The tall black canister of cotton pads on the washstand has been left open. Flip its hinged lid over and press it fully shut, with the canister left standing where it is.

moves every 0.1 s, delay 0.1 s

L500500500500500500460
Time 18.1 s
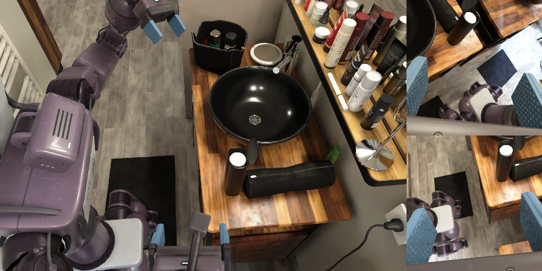C555 R494633290503557582600496499094e479678204 L477641431556552436444467424094e413691486

R501505503501501500500 L504501497501500500460
R502513509503502500500 L510504493502501500460
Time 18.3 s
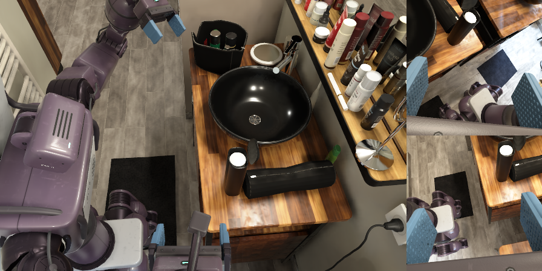C555 R494633290503557582600495499094e479678204 L477641431556552436444467424092e413691486

R504523515504504499500 L517506487504502501460
R505530520506505499500 L523509483505503501460
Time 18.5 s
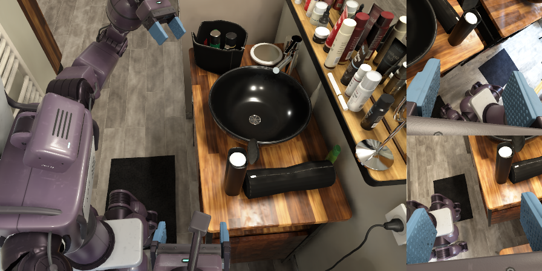C555 R495636293505555583600495497094e479680204 L479642429555554436443469424063e414690486

R506535523507506499500 L527510479506503501460
R506540526508507499500 L530511477507503501460
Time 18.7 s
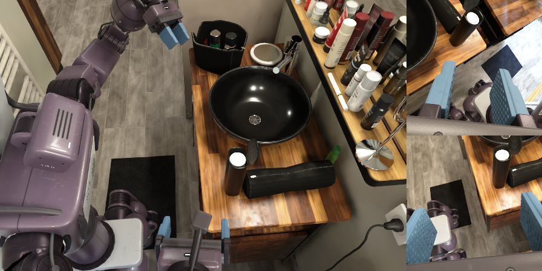C555 R496643297509551585600495493094e478686205 L484644425553557437441471424034e415686487

R507542528508507498500 L532512475508503501500
R508543529509507498500 L533513474508503501500
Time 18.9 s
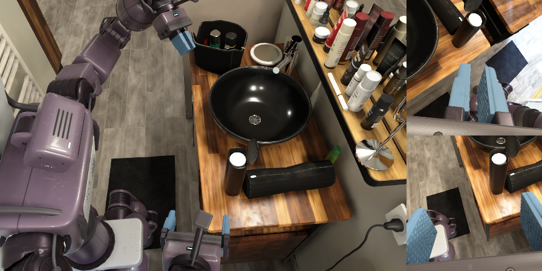C555 R498652303514546588599494487094e476693206 L491646420551561439440475424005e418680488

R508542528509507498500e488543515 L532513475507503501500
R508540527508507499500e487543517 L530513477506503501500
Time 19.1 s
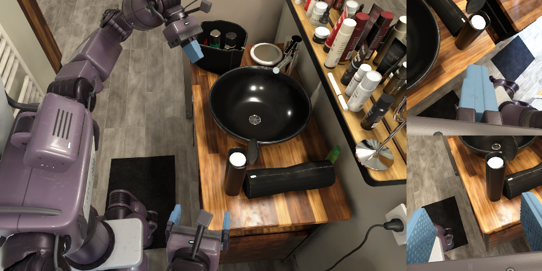C555 R500661310519540590598494482094e473702208 L498650414549565442438479424000e421672488

R508538526507507499500 L529513478507503501500e527474495
R508536526507507499500 L528512479507503501500e537492492
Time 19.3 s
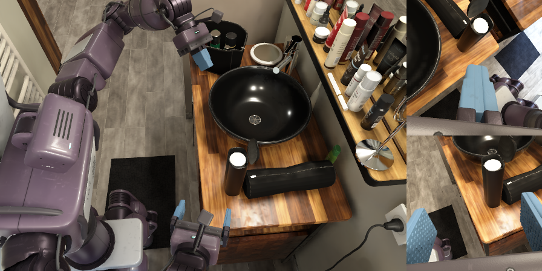C555 R502670315524535591597494477094e471711212 L504653410547568444437482425000e425664488

R508537525507506499500 L528513479506503501500e545507488
R510538527508507498500 L530515478506504501500
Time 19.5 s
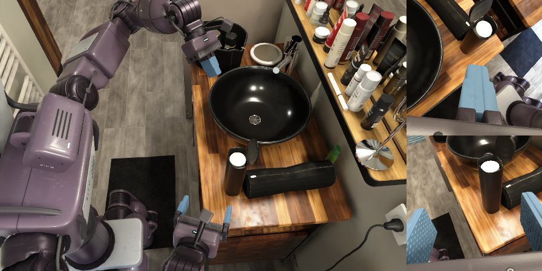C555 R503678321528530591596494472094e468719216 L509655405545571447435485425000e433662486

R511541529508508499500 L531516476507504501500
R512541530508508499500 L531515475508503501500
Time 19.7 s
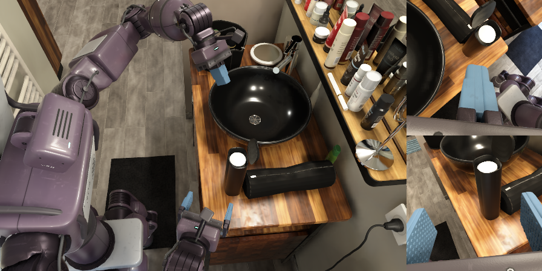C555 R505686327533524591594495467094e463728222 L516659401543574449433488427000e443664483

R513541530508507498500 L530516475508503501500
R514541531508507498500 L530518476508504501500
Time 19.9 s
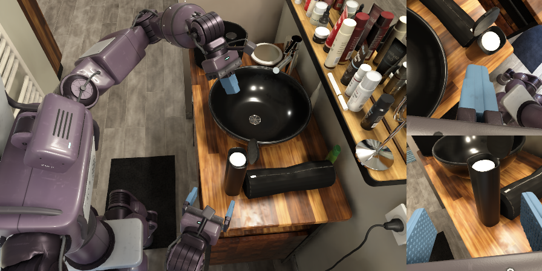C555 R508695333538519591592496462094e458737229 L522662396541578452432492427000e453666478

R515540531508508499500 L530519477507504501500
R514535528507507499500 L527517480506503501500
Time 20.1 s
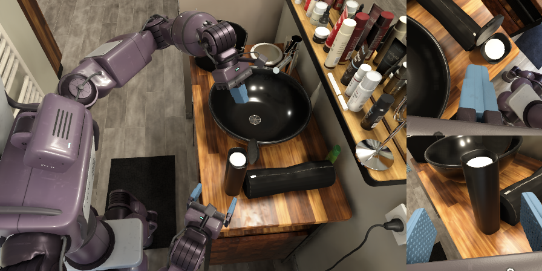C555 R511703340543513589590497457094e452744237 L529666391539581455430495429000e462667473

R512529524506506499500 L522515483506502500500
R510522518505504499500 L516511487505502500500
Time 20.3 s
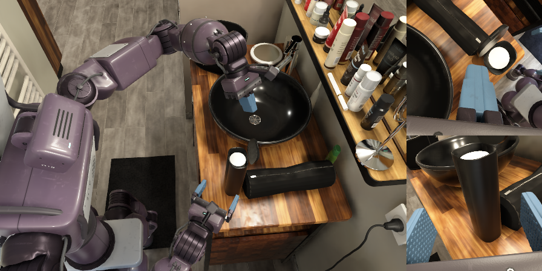C555 R514710345547508588588498453094e446749244 L534669387538583458428497431000e468669468

R508516513504503500500 L511508491
R505508507 L506504496501500500500
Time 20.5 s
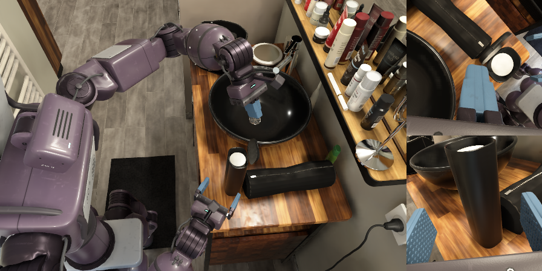C555 R516714349550504587587499450094e443752249 L537672384537584460427500432000e472669465

R501503503 L502502499
hold
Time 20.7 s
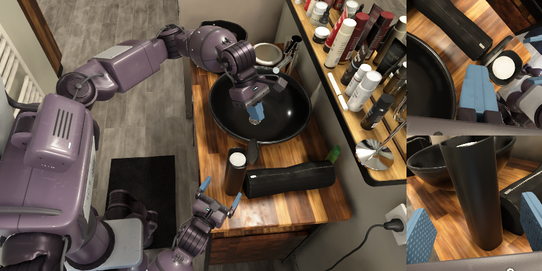C555 R517716350550503586586500450094e442753251 L538672384537584461427500431000e474670463

hold
R504506507 L504502497
R508512514 L508504494
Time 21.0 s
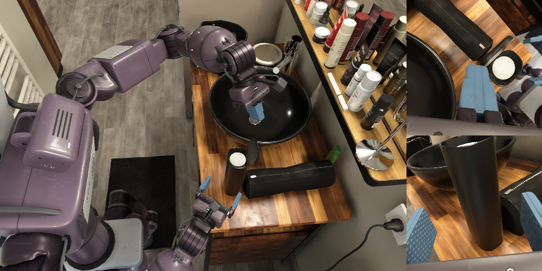C555 R517716350550503586586500450094e442753251 L538673383537584461427500431000e474670463

R512513521 L513507491
R514510525 L515510489
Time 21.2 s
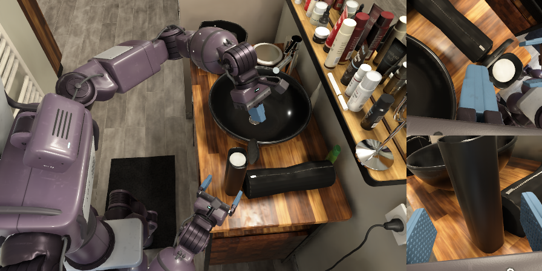C555 R518718353550503586586500450094e443753253 L540673382537584461427500431000e475670462

R515505529 L514512488
R516503529 L513514488
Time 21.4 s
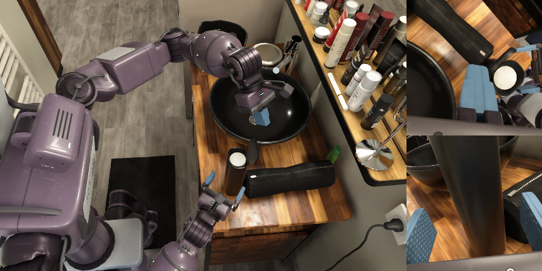C555 R521721358550503586586500450094e446753258 L543675380537584461427500431000e477671460

R514501525 L512515488
R511500519500500500495 L510516488
